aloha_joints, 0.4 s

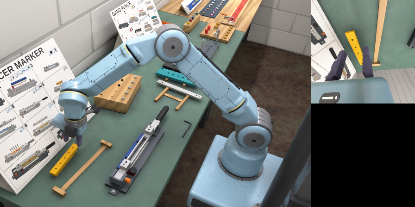R joints -13 45 22 86 -35 62 -70, 579 266 938, 0 2 -100, -100 -7 0, 39. Torso joints 519. Base. Camera 85 862 1717, 28 -73 -62, -90 -42 9
[-0.231, 0.780, 0.389, 1.496, -0.605, 1.076, -1.227, 0.54, 0.519, 0.000, 0.000, 0.000]

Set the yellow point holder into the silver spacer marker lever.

[-0.270, 0.810, 0.372, 1.427, -0.631, 1.128, -1.227, 0.54, 0.519, 0.000, 0.000, 0.000]
